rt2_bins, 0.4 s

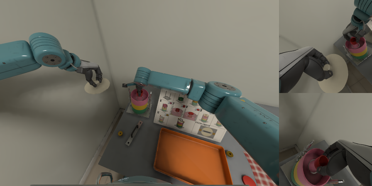R 572 0 191, 0 0 -100, 100 -2 0, 37, tips 15 17 125, 21 69 125, 4 69 125. L 500 217 327, 0 0 -100, -97 26 0, 20, tips 16 -28 124, 22 -63 125, 4 -63 125. Base. Head 0 46. Camera 134 0 629, 69 0 -72, 0 -100 0

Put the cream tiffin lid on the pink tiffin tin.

0 128 128 110 128 128 128 196 128 128 128 128 128 128 128 128 128 128 128 128 128 128 128 241 128 128 128 128 128 128 127 129 127 128 128 128 128 128
